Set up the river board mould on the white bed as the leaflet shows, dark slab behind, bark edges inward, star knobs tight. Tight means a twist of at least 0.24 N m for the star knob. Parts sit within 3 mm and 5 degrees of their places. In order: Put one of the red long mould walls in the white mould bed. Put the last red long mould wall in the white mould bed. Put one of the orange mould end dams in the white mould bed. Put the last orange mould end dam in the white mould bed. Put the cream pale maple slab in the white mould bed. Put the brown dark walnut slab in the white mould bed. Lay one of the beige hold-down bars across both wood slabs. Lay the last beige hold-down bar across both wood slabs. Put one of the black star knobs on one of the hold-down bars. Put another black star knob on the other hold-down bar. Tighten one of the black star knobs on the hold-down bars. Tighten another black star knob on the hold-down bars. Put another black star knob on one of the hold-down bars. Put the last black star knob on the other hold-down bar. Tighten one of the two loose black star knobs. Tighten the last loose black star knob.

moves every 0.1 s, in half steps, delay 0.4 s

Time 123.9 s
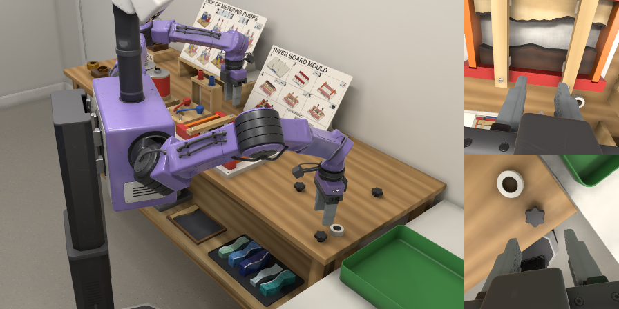C531 R573716534499600499519499402056e520622480 L508695673500600500440500580037e426639690

hold
hold
hold
hold
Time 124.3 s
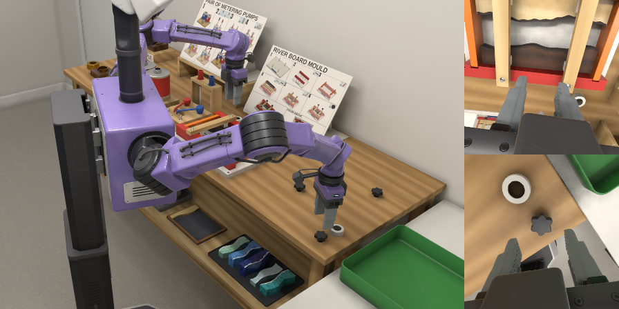C531 R574720536500600500522500402056e523625483 L508694673500600500441500581037e426638690

L500498500
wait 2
R499524498
R501550497
R499572498
R501580497 L500500500
R500574500
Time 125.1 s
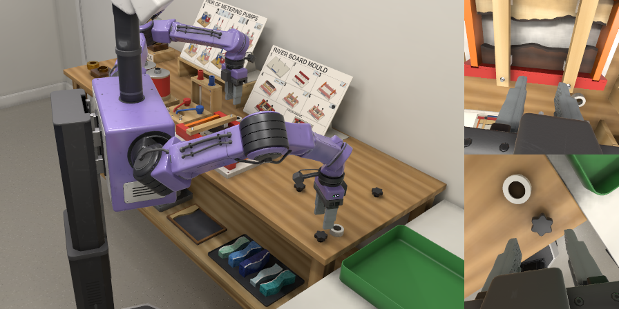C531 R574720536500600500522500402056e523625482 L509694673500600500441500581037e426638690

R500560500e519530509
R498540501
hold
hold
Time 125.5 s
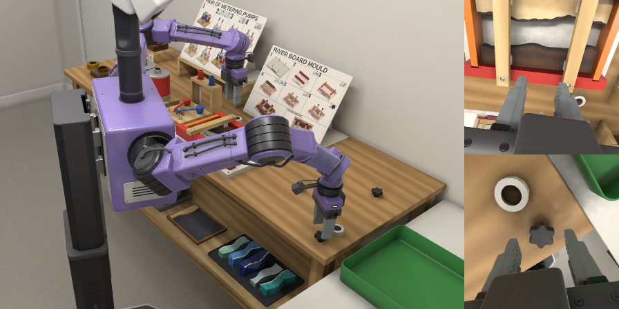C531 R574730536500600500522500402056e525628484 L509694673500600500441500581037e426638690

hold
hold
hold
R500500500500498500460 L500500500500500500519
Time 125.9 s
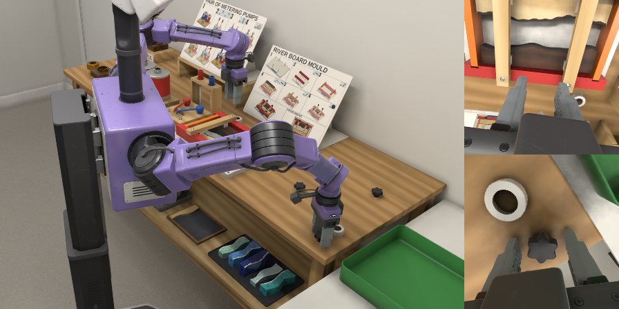C531 R574736536500600500522500402056e528632486 L508694673500600500441500581037e426638690

R500500500500498500460
R500500500500500500464
hold
R497488493 L510504487
R491464484 L528512464
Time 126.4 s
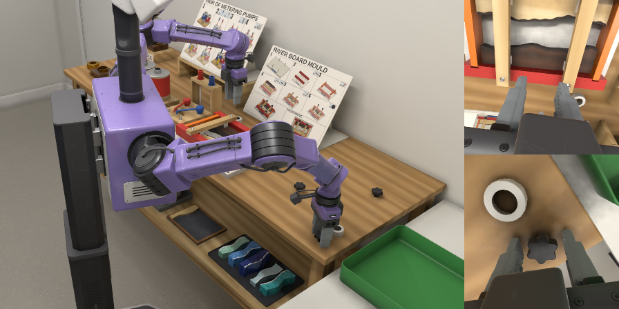C531 R574737536500600500522500402036e528632486 L508694673500600500441500581048e426638690

R482432469 L551522432500498500500
R474402455500498500500 L575532400
R467378444e430448423 L591540378500496500500
R465366439e420452417 L601546365499496498500
